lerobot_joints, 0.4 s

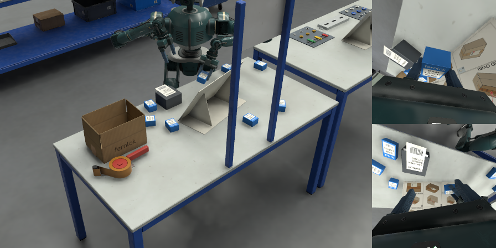R joints 92 42 -60 114 103 -100 6, 398 -110 268, 11 29 -95, -94 35 0, 100. L joints 103 49 -101 132 78 -61 68, 396 86 133, 33 -35 -88, 36 90 -22, 51. Torso joints 307. Base. Camera 2634 31 1468, -80 -2 -60, -2 100 -1
{"right_j1.pos": 92.1, "right_j2.pos": 41.6, "right_j3.pos": -60.0, "right_j4.pos": 113.5, "right_j5.pos": 103.1, "right_j6.pos": -99.6, "right_j7.pos": 6.1, "right_grip.pos": 91, "left_j1.pos": 102.8, "left_j2.pos": 49.2, "left_j3.pos": -100.8, "left_j4.pos": 131.5, "left_j5.pos": 77.6, "left_j6.pos": -60.8, "left_j7.pos": 68.0, "left_grip.pos": 47, "t1.pos": 307.4, "forward.pos": 0.0, "left.pos": 0.0, "turn_left.pos": 0.0}

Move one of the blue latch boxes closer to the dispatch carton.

{"right_j1.pos": 92.1, "right_j2.pos": 41.6, "right_j3.pos": -60.0, "right_j4.pos": 113.5, "right_j5.pos": 103.2, "right_j6.pos": -99.6, "right_j7.pos": 6.1, "right_grip.pos": 91, "left_j1.pos": 94.7, "left_j2.pos": 31.7, "left_j3.pos": -108.2, "left_j4.pos": 130.4, "left_j5.pos": 50.2, "left_j6.pos": -71.0, "left_j7.pos": 89.0, "left_grip.pos": 36, "t1.pos": 307.4, "forward.pos": 0.1, "left.pos": -0.1, "turn_left.pos": 0.0}
